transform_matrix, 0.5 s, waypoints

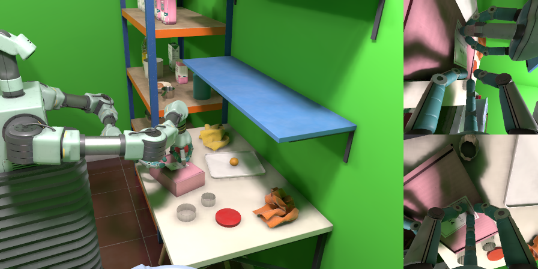R 605 -35 84, 14 3 -99, 68 -73 7, 15, tips 0 -17 146, 13 7 147, -14 7 146. L 502 -50 104, 72 -60 -34, 51 13 85, 14, tips 0 15 147, 13 -8 147, -13 -7 146. Base. Camera 133 -1230 846, 38 81 -44, 91 -42 1
right matrix: 0.716 0.685 0.135 0.605 0.687 -0.725 0.032 -0.035 0.120 0.070 -0.990 0.084; gripper: 0.015; thumb: 0.000 -0.017 0.146; index: 0.013 0.007 0.147; middle: -0.014 0.007 0.146
left matrix: 0.468 0.510 0.722 0.502 0.789 0.128 -0.602 -0.050 -0.399 0.851 -0.342 0.104; gripper: 0.014; thumb: 0.000 0.015 0.147; index: 0.013 -0.008 0.147; middle: -0.013 -0.007 0.146
base: 0.000 0.000 0.000

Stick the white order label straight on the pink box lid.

right matrix: 0.716 0.685 0.134 0.604 0.688 -0.725 0.032 -0.035 0.119 0.069 -0.990 0.076; gripper: 0.006; thumb: 0.000 -0.012 0.144; index: 0.006 0.003 0.143; middle: -0.007 0.004 0.143
left matrix: 0.468 0.511 0.722 0.500 0.788 0.128 -0.602 -0.051 -0.399 0.850 -0.343 0.105; thumb: 0.000 0.014 0.147; middle: -0.012 -0.007 0.146
